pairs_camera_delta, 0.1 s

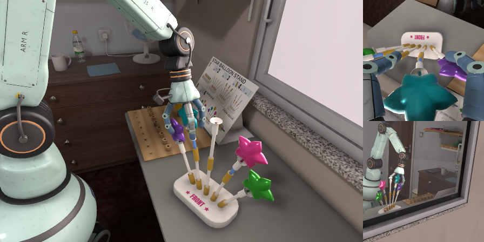R 20 25 692, 14 95 29, -19 -26 95, 91, tips 0 -54 146, 46 27 147, -47 27 147. Base. Camera 652, 3 -83 -56

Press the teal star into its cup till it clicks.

position x=+9 y=+4 z=-8 rotation rx=+0.0 ry=+0.0 rz=+0.1 grip=+1 thumb thumb_x=+0 thumb_y=+0 thumb_z=+0 index index_x=+1 index_y=+0 index_z=+0 middle middle_x=+0 middle_y=+0 middle_z=+0 | base forward=+0 left=+0 turn_left=+0.0
